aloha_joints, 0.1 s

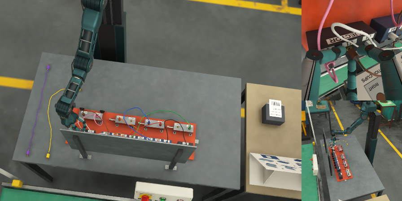R joints 12 35 58 -6 -94 -71, 598 -47 101, 30 47 -83, 43 71 56, 27, tips 0 -22 152, 19 11 153, -19 11 153. Torso joints 825. Base. Camera 1131 301 1927, -39 2 -92, -10 99 6
[0.217, 0.619, 1.006, -0.102, -1.646, -1.241, 0.18, 0.000, -0.022, 0.152, 0.019, 0.011, 0.153, -0.019, 0.011, 0.153, 0.825, 0.000, 0.000, 0.000]

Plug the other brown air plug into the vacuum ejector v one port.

[0.149, 0.677, 0.927, -0.226, -1.683, -1.188, 0.20, 0.000, -0.025, 0.153, 0.019, 0.011, 0.153, -0.019, 0.011, 0.153, 0.825, 0.000, 0.000, 0.000]
